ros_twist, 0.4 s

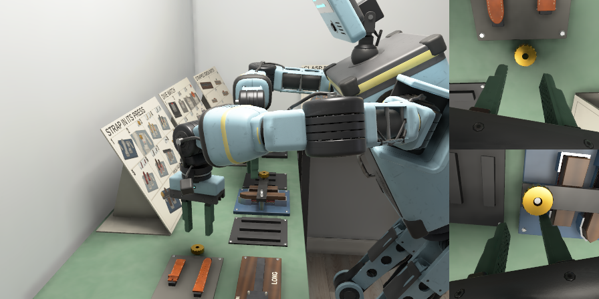R 419 15 67, -1 0 -100, -28 96 0, 36. L 527 350 57, 0 0 -100, 96 -29 0, 39. Base. Camera 379 1185 500, 10 -95 -30, -100 -10 -2

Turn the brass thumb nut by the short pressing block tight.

right_twist: {linear: {x: -0.085, y: -0.061, z: 0.000}, angular: {x: 0.01, y: -0.01, z: 0.46}}
right_gripper: {position: 0.036}
left_twist: {linear: {x: 0.000, y: 0.000, z: 0.000}, angular: {x: 0.00, y: 0.00, z: 0.00}}
left_gripper: {position: 0.039}
cmd_vel: {linear: {x: 0.000, y: 0.000}, angular: {z: 0.000}}
